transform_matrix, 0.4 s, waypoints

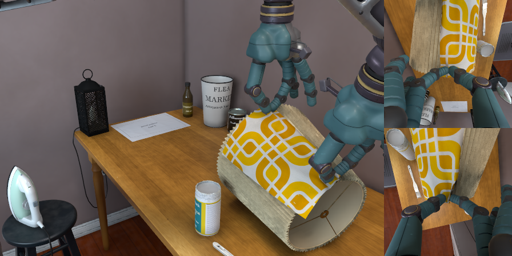R 870 -403 279, 17 31 -93, 98 -14 13, 8, tips 0 -21 230, 37 154 215, 0 16 233, -37 152 217. L 907 -152 367, 10 5 -99, -99 12 -9, 0, tips 0 15 231, 37 -125 232, 0 -8 232, -37 -124 232. Camera 218 -771 662, 52 77 -38, 83 -56 0
right matrix: 0.094 0.981 0.172 0.870 0.939 -0.145 0.313 -0.403 0.331 0.132 -0.934 0.279; gripper: 0.008; thumb: 0.000 -0.021 0.230; index: 0.037 0.154 0.215; middle: 0.000 0.016 0.233; ring: -0.037 0.152 0.217
left matrix: -0.113 -0.989 0.096 0.907 -0.992 0.119 0.053 -0.152 -0.064 -0.090 -0.994 0.367; gripper: 0.000; thumb: 0.000 0.015 0.231; index: 0.037 -0.125 0.232; middle: 0.000 -0.008 0.232; ring: -0.037 -0.124 0.232

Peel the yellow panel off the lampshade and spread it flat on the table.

right matrix: 0.094 0.981 0.172 0.870 0.939 -0.145 0.312 -0.403 0.331 0.132 -0.934 0.280; gripper: 0.002; thumb: 0.000 -0.017 0.230; index: 0.037 0.153 0.216; middle: 0.000 0.012 0.231; ring: -0.037 0.157 0.213
left matrix: -0.113 -0.989 0.096 0.907 -0.992 0.119 0.053 -0.152 -0.064 -0.089 -0.994 0.369; thumb: 0.000 0.006 0.227; index: 0.037 -0.124 0.232; middle: 0.000 0.004 0.227; ring: -0.037 -0.124 0.233
